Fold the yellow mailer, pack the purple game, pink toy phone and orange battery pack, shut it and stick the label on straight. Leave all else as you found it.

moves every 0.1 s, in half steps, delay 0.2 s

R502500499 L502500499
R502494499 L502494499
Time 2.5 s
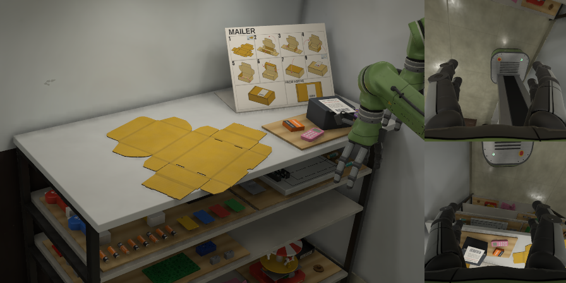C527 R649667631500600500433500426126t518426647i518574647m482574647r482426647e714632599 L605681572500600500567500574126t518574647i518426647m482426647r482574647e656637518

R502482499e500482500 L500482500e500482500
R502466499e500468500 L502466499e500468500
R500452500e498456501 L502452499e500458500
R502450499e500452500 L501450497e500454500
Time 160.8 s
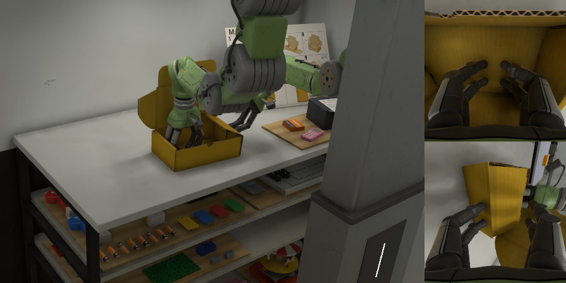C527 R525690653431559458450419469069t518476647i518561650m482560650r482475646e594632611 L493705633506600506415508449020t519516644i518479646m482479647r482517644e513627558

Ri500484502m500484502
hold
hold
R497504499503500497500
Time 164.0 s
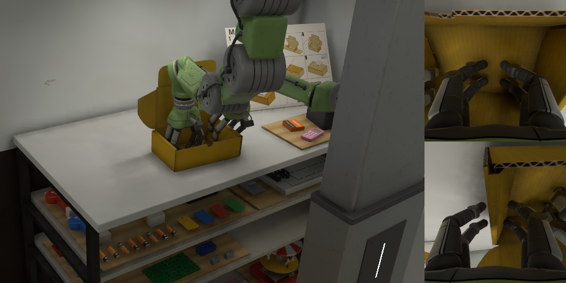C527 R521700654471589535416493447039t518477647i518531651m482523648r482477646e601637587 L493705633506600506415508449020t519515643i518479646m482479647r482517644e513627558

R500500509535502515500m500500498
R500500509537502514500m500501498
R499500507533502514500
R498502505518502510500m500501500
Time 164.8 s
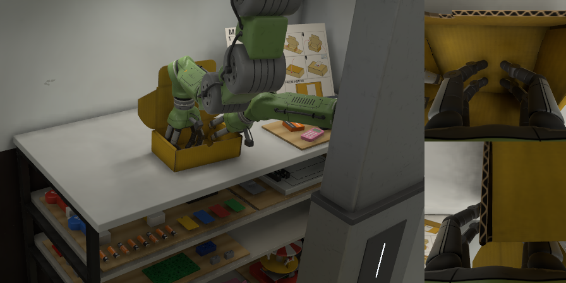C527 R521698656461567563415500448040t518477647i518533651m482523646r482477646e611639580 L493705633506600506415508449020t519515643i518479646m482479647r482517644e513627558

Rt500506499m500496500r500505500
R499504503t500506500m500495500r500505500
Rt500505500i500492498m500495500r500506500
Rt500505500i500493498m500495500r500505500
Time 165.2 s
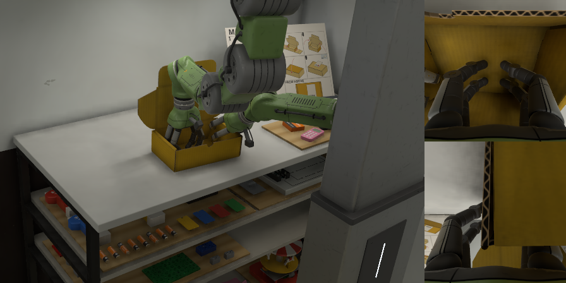C527 R521699657461567563415500448030t518482647i518528649m482521647r482480647e610639580 L493705633506600506415508449020t519515643i518479646m482479647r482517644e513627558

R502500504t500505500m500495500r500505500
R502498504t500505500m500501500r500506500
R502498504t500505500i500494498m500501500r500506500
R500498504t500503500m500500499r500506500
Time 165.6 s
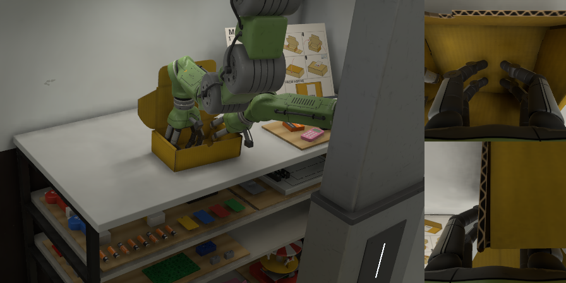C527 R521699657461567563415500448023t518488647i518527649m482518647r482486647e611639580 L493705633506600506415508449020t519515643i518479646m482479647r482517644e513627558

R499498503t500502499i500493498m500496499r500502499
R499496503t500506497i500484495m500488496r500509496
R499496503t500511495i500476492m500481493r500516492
R499496503t500514493i500473490m500479491r500520489
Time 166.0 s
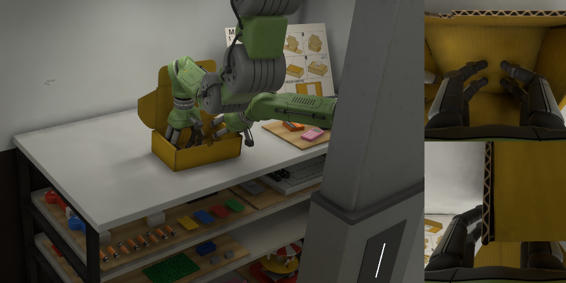C527 R521698657461567563415500448021t518490647i518527648m482517647r482490647e611639580 L493705633506600506415508449020t519515643i518479646m482479647r482517644e513627558

Ri500475491
R500494500m500481492
Rr500519490
L504526494
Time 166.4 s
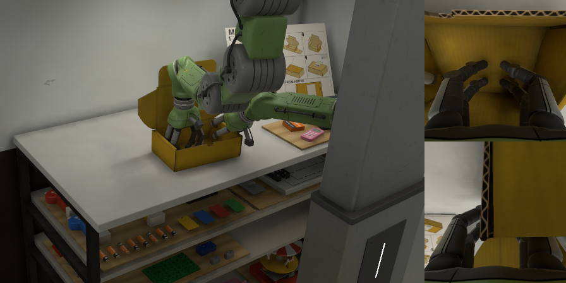C527 R521698657461567563415500448018t518491646i518526648m482516646r482490646e611639580 L493705633506600506415508449020t519515643i518479646m482479647r482516644e513627558

hold
R498498501t500510495i500481494m500486494r500515493 L504524494
R498502501t500503499i500493499m500495499r500505498
R500508500t500499500i500501500m500501500r500499500
R500508500t500499500i500501500r500499500
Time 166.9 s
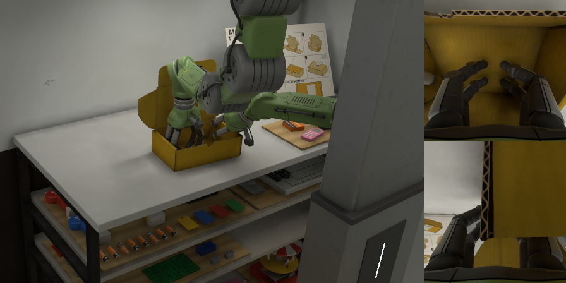C527 R521698657461567563415500448020t518490647i518526648m482516647r482489647e610639580 L493705633506600506415508449020t519515643i518479646m482479647r482516644e513627558

R500508500497500497500t500499500i500502500m500502500r500499500
R500510500487500491500t500498500i500502500m500502500r500498500
R501510497475500483500t500493500i500505500m500506500r500493500 L504526494
R500508496468500479500t500489500i500506499m500509500r500489500
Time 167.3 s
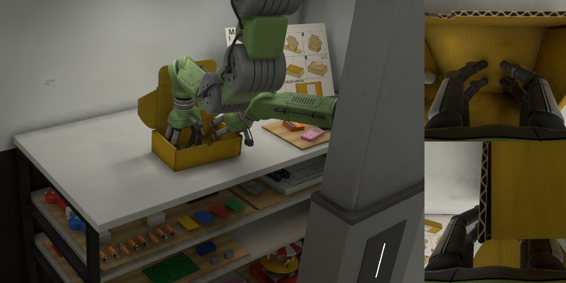C527 R521699657463570561415500448025t518488647i518529648m482519647r482487647e609639581 L493705633506600506415508449020t519515643i518479646m482479647r482517644e513627558

R498508496468500477500m500509500
R497508497468500477500i500503498m500504500r500495500
R497506497468500479500i500500499m500499500
R497506497468500479500i500499499m500495500
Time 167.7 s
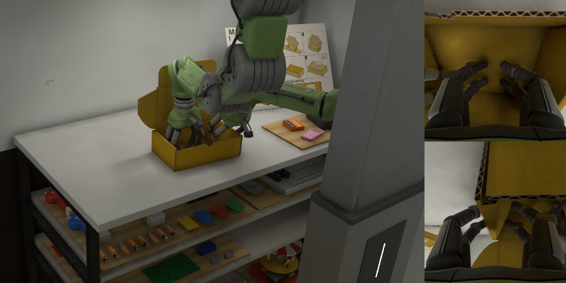C527 R521701655476588540415501448043t518477647i518536647m482528647r482477647e601637586 L493705633506600506415508449020t519515643i518479646m482479647r482516644e513627558

R497506497468502477500i500498500
R497506497466502478500i500497500m500496500
R497508499467500480500i500496501m500496500
R497508499468500479500i500495501
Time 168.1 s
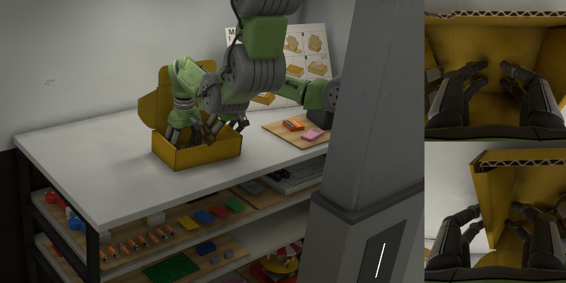C527 R521702653490598518415501448041t518477647i518534646m482524647r482477647e590634595 L493705633506600506415508449020t519515643i518479646m482479647r482516644e513627558

R499508498471500480500i500495500m500497499
R500504500481500487500i500495500
Ri500495500
Ri500495500
